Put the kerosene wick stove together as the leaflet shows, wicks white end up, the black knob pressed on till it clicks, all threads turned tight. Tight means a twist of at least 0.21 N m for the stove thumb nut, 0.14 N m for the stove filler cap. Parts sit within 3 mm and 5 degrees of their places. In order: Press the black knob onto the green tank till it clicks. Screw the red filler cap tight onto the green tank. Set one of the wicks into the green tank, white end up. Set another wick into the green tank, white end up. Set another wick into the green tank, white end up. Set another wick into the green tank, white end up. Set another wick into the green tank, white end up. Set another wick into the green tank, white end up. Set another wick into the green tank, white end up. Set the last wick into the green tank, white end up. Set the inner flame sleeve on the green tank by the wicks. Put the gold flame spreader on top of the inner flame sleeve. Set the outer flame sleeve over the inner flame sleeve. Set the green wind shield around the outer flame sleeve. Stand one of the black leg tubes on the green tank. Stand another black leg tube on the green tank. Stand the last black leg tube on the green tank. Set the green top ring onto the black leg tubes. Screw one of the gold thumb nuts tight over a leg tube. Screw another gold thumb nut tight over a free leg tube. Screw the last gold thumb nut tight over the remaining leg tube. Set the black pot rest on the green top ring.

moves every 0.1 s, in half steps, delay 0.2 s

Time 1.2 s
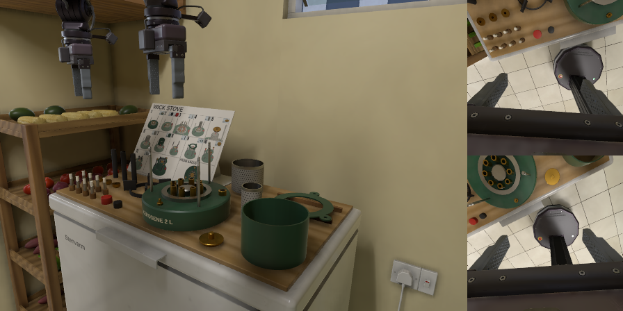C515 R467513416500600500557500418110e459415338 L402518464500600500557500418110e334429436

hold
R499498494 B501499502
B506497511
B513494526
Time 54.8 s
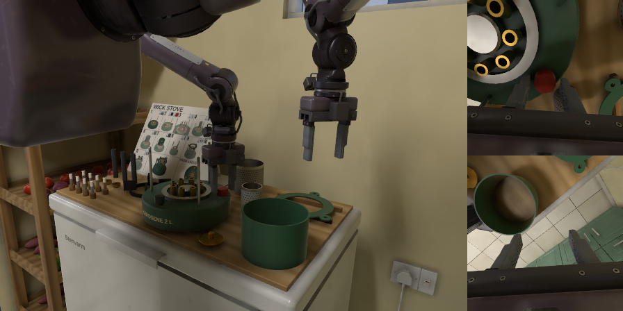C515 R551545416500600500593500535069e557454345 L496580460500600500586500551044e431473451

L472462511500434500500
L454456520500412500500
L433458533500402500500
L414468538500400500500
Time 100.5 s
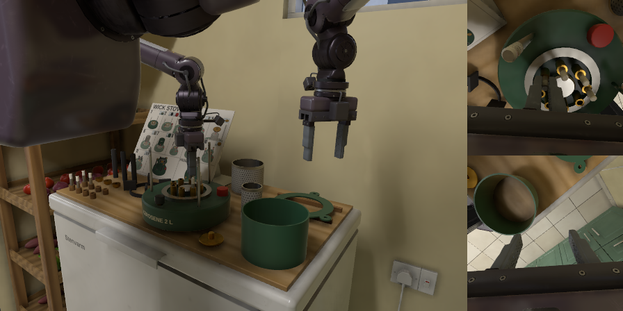C515 R551545416500600500593500535069e557454344 L472574472500600500536500407009e405473464

hold
L497500499500502500513
hold
hold
hold
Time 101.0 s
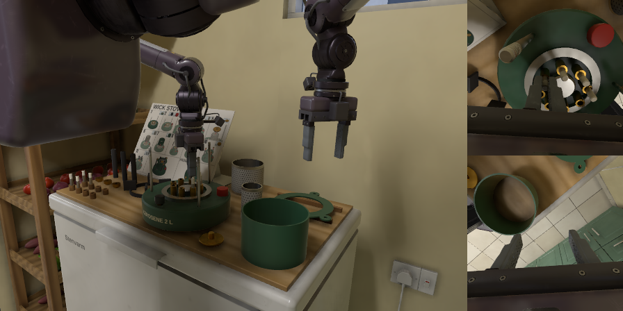C515 R551545416500600500593500536069e557454344 L472574472500600500535500406009e405473464

hold
hold
L495496498
L495492498
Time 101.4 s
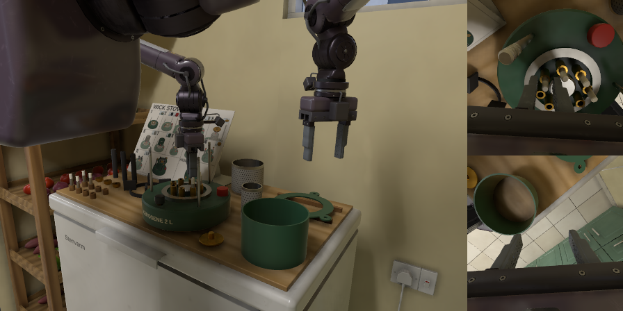C515 R551545416500600500593500535069e557454344 L472574472500600500535500406022e405474464

L497476499
L496460500
L487458501
L474464504500504500500
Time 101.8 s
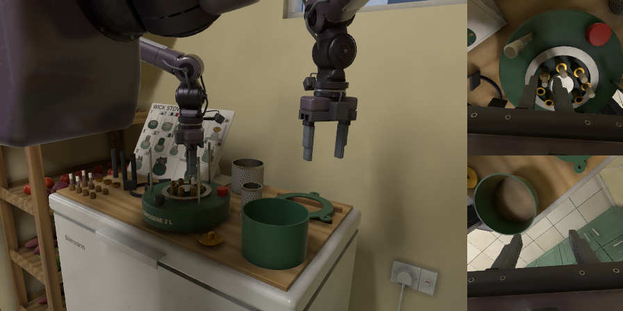C515 R551545416500600500593500536069e557454344 L472572472500600500535500406022e405472464

L446474511500512500500e457476506
L419482519500518500500e432472508
L404488523500522500500
L397494524500524500500
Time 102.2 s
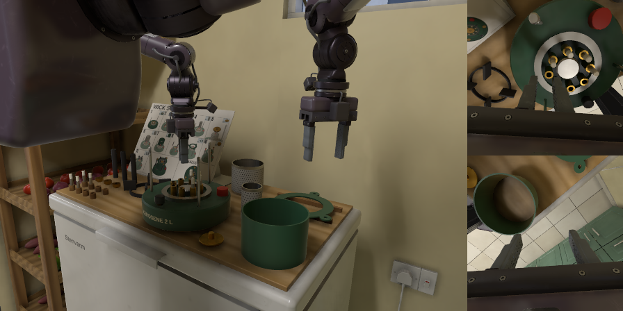C515 R551545416499600500593500535069e557454344 L464564474500600500529500404022e398467465

L397498524500522500500
L399500523500522500500
L399502523500524500500e421496486
L399504523500524500500e424494481
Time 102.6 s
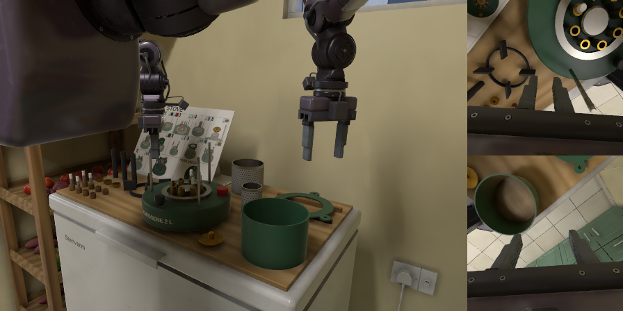C515 R551544416500600500593500536069e557454344 L442563479500600500513500401022e378464465

L397506524500522500500e431498478
L397508524501522502500
L399510523501524502500
L401514522500524500500e434526470
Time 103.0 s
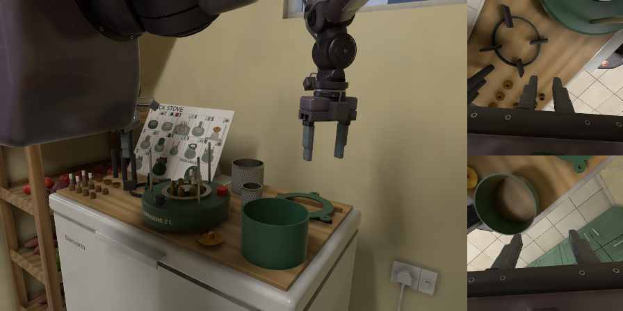C515 R551545416500600500593500535069e557454344 L423564484501600500497500400022e359463461

L402516524500522500500
L399518523500522500500
L401522522500524500500e453526467
L406526523501522502500e464528474
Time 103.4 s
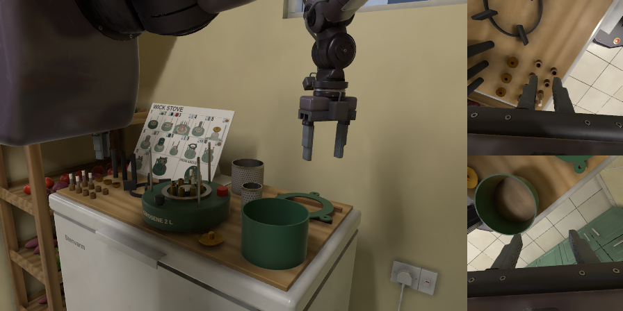C515 R551544416500600500593500535069e557454345 L398568490500600500477500403022e343467453

L417534518501520502500e475526480
L432542514500516500500
L462542507500510500500
L488534503
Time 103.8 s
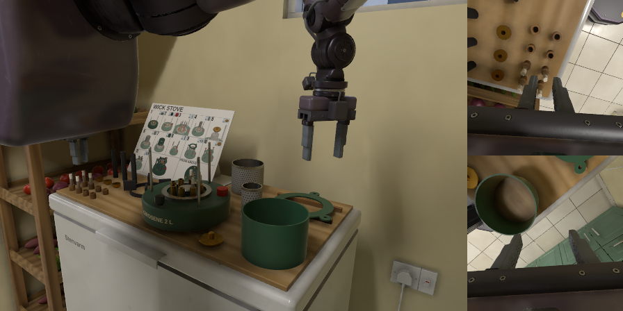C515 R551544416500600500593500535069e557454345 L378575495500600500462500408022e333473446

L499520498
L501504497
hold
hold
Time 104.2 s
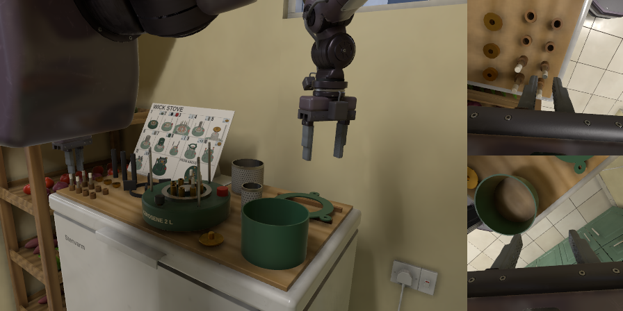C515 R551544416500600500593500536069e557454345 L375581496500600499459500409022e334475446

hold
hold
L501498497
L503498497
L503498497
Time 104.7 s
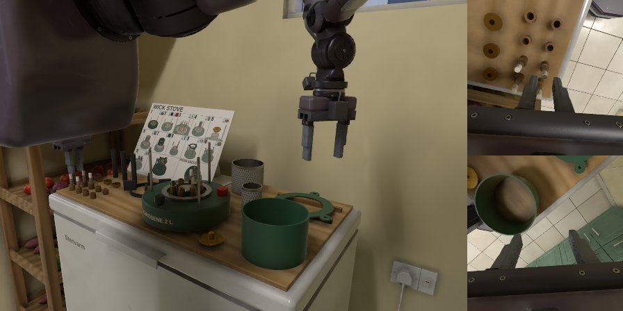C515 R551544416500600500593500535069e557454345 L375581496500600500459500409022e333475446

hold
hold
L501514497
L501530497502500499500
